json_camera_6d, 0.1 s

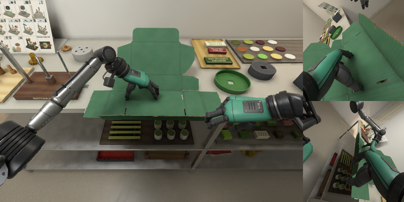R 215 78 448, -11 48 87, -98 -22 -1, 55, tips 15 12 124, 23 82 126, 6 82 125, -10 40 67, -21 39 60. L -40 -15 608, 2 65 76, -100 8 -3, 96, tips 15 13 122, 24 -106 124, 6 -107 125, -10 -40 66, -21 -39 60. Base. Head 0 41. Camera 1304, 0 -67 -74
{"right": {"position": [0.215, 0.078, 0.448], "rotation": [-0.189, 0.850, -0.492, -0.975, -0.220, -0.006], "gripper": 0.055, "thumb": [0.015, 0.012, 0.124], "index": [0.023, 0.082, 0.126], "middle": [0.006, 0.082, 0.125], "ring": [-0.010, 0.040, 0.067], "little": [-0.021, 0.039, 0.060]}, "left": {"position": [-0.040, -0.015, 0.608], "rotation": [0.080, 0.756, -0.649, -0.996, 0.077, -0.034], "gripper": 0.096, "thumb": [0.015, 0.013, 0.122], "index": [0.024, -0.106, 0.124], "middle": [0.006, -0.107, 0.125], "ring": [-0.010, -0.040, 0.066], "little": [-0.021, -0.039, 0.060]}, "base": [0.000, 0.000, 0.000], "head": [-0.001, 0.723]}

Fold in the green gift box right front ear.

{"right": {"position": [0.226, 0.095, 0.465], "rotation": [-0.114, 0.920, -0.375, -0.991, -0.133, -0.025], "gripper": 0.055, "thumb": [0.015, 0.012, 0.124], "index": [0.023, 0.082, 0.126], "middle": [0.006, 0.082, 0.125], "ring": [-0.010, 0.040, 0.067], "little": [-0.021, 0.039, 0.059]}, "left": {"position": [-0.041, 0.001, 0.622], "rotation": [0.067, 0.743, -0.666, -0.998, 0.051, -0.043], "gripper": 0.089, "thumb": [0.012, 0.008, 0.123], "index": [0.024, -0.106, 0.124], "middle": [0.008, -0.106, 0.128], "ring": [-0.009, -0.040, 0.067], "little": [-0.021, -0.039, 0.059]}, "base": [0.000, 0.000, 0.000], "head": [0.000, 0.722]}
